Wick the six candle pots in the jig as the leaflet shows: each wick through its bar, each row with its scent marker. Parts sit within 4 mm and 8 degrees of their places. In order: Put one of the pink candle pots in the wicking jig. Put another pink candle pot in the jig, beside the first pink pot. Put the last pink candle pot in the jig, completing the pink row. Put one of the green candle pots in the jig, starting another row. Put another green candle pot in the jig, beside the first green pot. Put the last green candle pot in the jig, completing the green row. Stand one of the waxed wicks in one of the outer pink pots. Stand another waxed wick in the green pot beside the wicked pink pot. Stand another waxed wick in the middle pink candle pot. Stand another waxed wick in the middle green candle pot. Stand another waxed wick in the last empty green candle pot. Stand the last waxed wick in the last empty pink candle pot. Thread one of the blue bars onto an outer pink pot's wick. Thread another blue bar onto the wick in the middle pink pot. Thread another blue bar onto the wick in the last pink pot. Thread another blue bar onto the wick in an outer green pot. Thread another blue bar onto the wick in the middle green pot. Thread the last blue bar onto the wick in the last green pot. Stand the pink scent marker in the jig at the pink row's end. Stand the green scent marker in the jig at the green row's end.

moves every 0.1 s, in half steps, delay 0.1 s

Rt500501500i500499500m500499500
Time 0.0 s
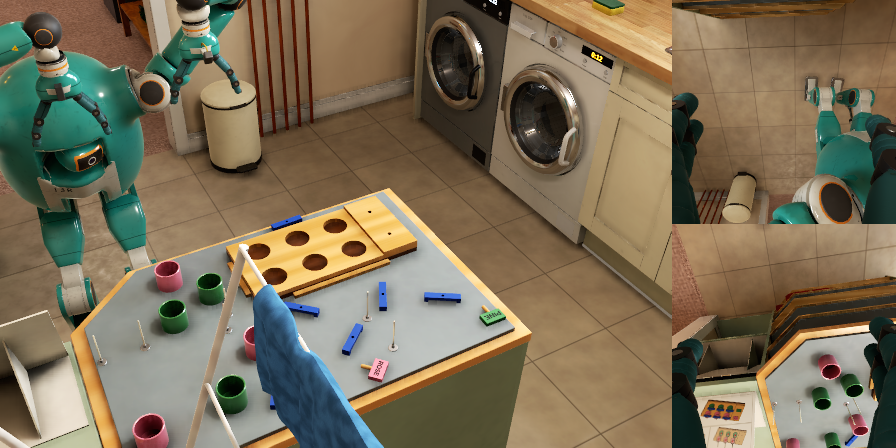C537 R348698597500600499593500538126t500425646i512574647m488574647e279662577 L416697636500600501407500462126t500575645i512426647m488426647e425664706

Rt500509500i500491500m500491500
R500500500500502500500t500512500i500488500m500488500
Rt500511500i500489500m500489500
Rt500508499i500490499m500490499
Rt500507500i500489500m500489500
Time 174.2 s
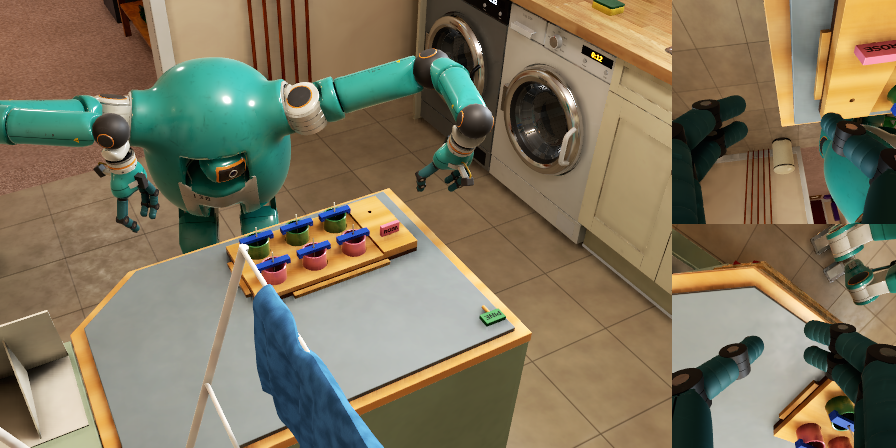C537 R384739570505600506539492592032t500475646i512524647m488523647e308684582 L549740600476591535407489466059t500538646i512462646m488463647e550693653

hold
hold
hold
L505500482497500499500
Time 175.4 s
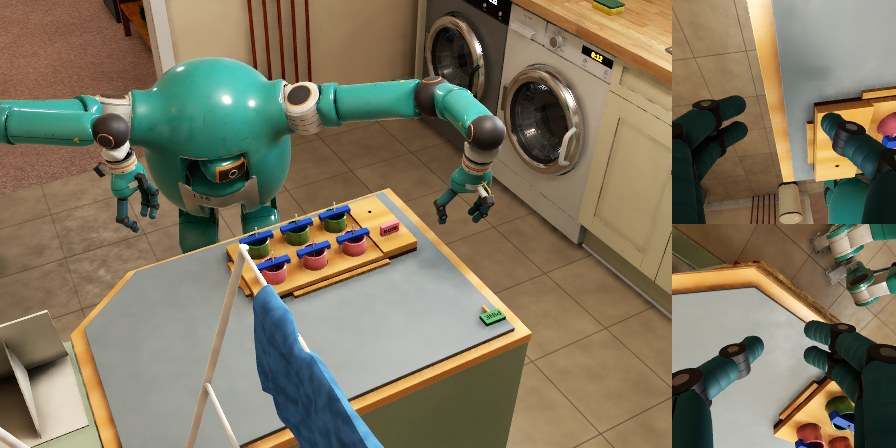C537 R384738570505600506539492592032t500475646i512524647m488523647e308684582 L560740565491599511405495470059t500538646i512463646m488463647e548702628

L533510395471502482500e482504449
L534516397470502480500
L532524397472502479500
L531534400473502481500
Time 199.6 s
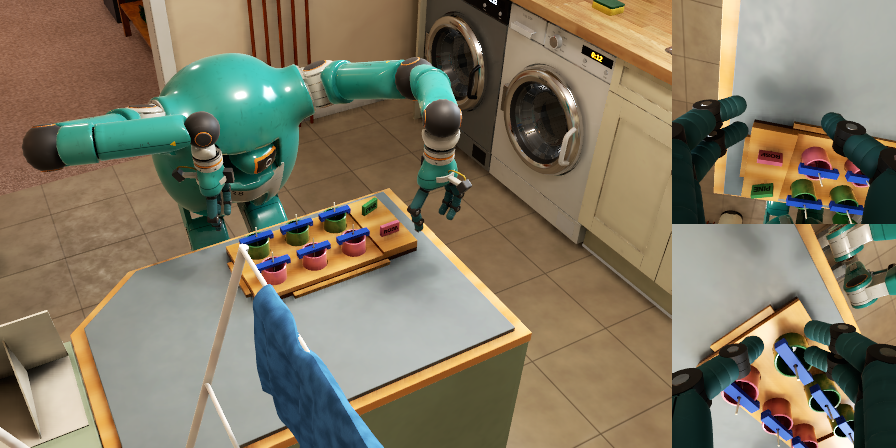C537 R428738571503600507506492600032t500475646i512524647m488523647e352684557 L542728554500600500420500440058t500539646i512463646m488463646e537686627

hold
L492502515503500501500t500498499i500501500m500501500
L483506533504500505500t500494499i500504500m500504500
L472510551507500508500t500497499i500502500m500502500
L465512566512500511500t500500501i500500501m500500501
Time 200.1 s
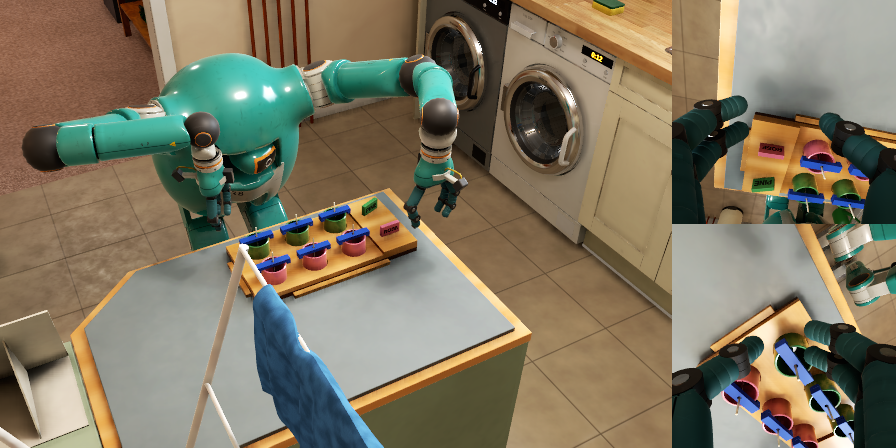C537 R428738571503600507506492600032t500475646i512524647m488523647e352684557 L539730560497600503420499440052t500535645i512465646m488465646e542686632

L459516576516500516500t500502500i500499500m500499500
L457518581517502520500m500499500
L456520584519502519500t500501500
L456522584521500520500e527510546
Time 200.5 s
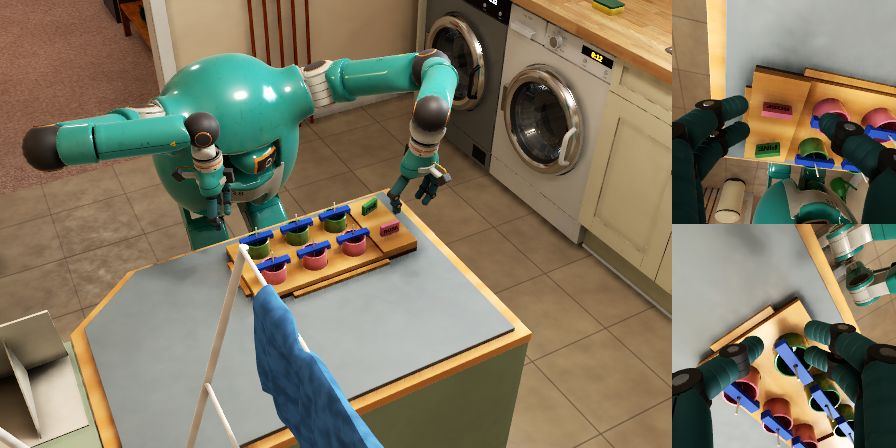C537 R428738571503600507506492600032t500475646i512524647m488523647e352684557 L530733578486598515419497441055t500537645i512464646m488464647e549688642

L455524582522500522500e524510541
L457528581519500521500e524514541
L456536579519500521500e522514541
L459540576519502519500e520520538
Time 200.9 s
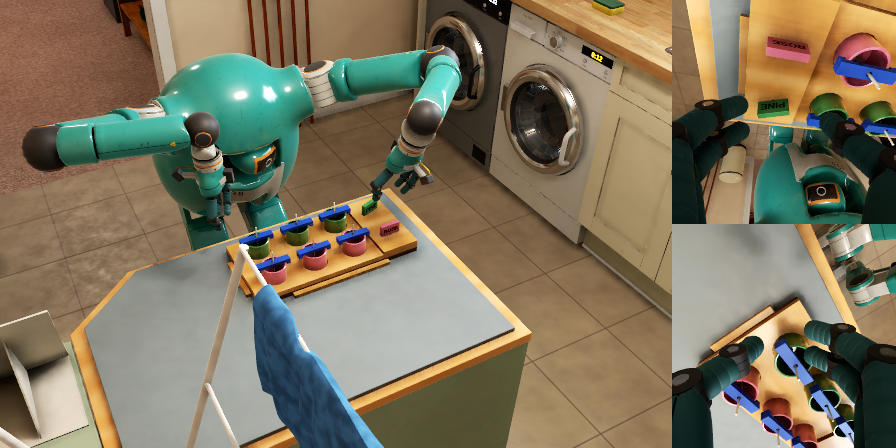C537 R428738571503600508506492600032t500475646i512524647m488523647e352684557 L520740596472592529420494440056t500537646i512464646m488464647e554690652

L466544564516502516500e518524530
L474544548513500513500e514520525
L484538528507500508500
L492530515504500505500
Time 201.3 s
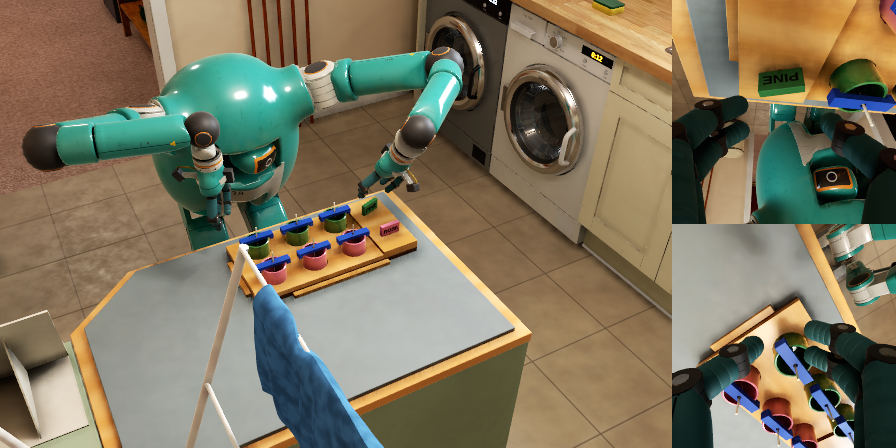C537 R428738571503600507506492600032t500475646i512524647m488523647e352684557 L514748607464586537420492440056t500537646i512464646m488464647e557695657

L497518505
hold
hold
hold
L500512500
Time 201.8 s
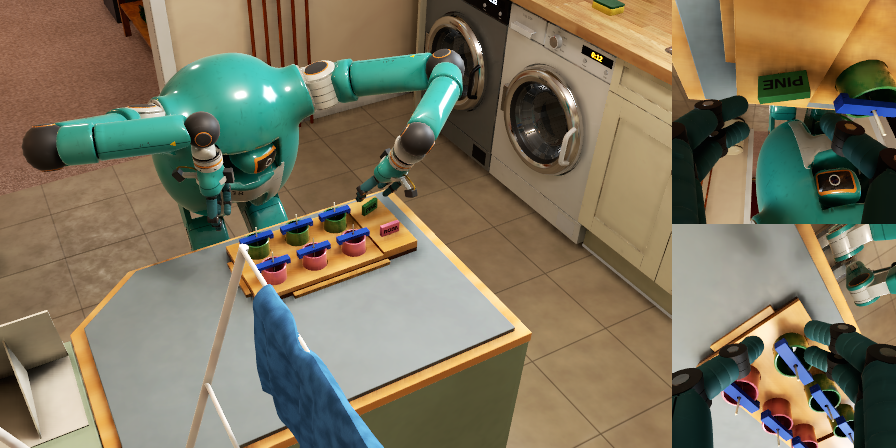C537 R428738571503600507506492600032t500475646i512524647m488523647e352684557 L514751608463585537420492440056t500537646i512464646m488464647e558696657

L497524499
L497532499
L499530498502500499500
L500524500
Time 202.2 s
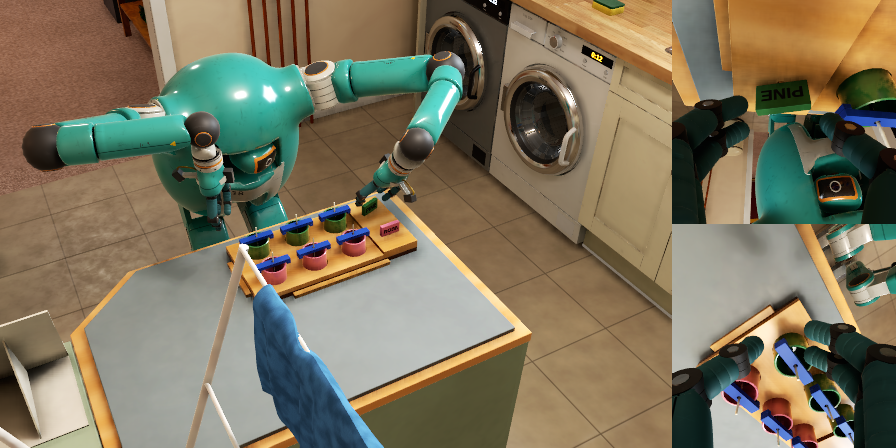C537 R428738571503600507506492600032t500475646i512524647m488523647e352684557 L513756607463585537420492440056t500537646i512464646m488464647e558698656

L500518500
L500512500
L500508500
L500504500
